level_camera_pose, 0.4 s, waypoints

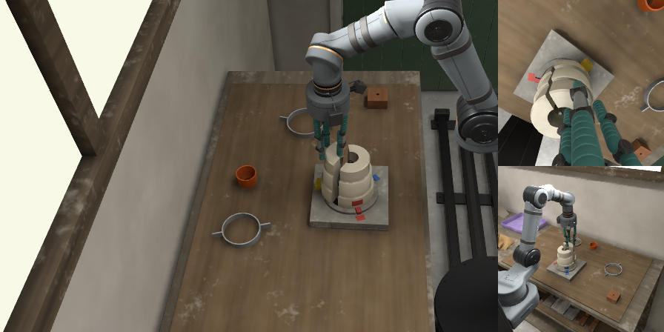R 68 1087 1020, 0 100 -1, -94 0 34, 36. Base. Camera 1290, -9 74 67, 99 12 0
R517772505500600499406500534036 B500500500

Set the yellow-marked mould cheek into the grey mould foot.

R518772505500600498406501534000 B500501500
